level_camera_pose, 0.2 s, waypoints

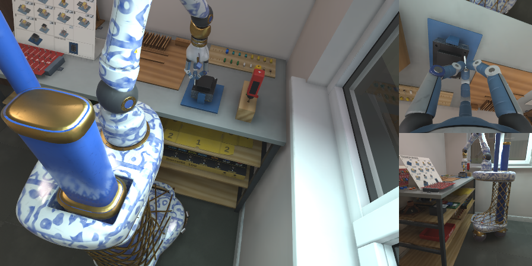R 48 626 803, 0 100 1, -89 -1 46, 2, tips 0 -9 146, 9 5 147, -7 4 146. Base. Camera 1628, 8 78 62, 99 -10 0
R512657451500600501411499546002t500500500i500500500m500500500 B500500500

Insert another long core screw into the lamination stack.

R512659449500600500411500546000t500502499i498498499m501499499
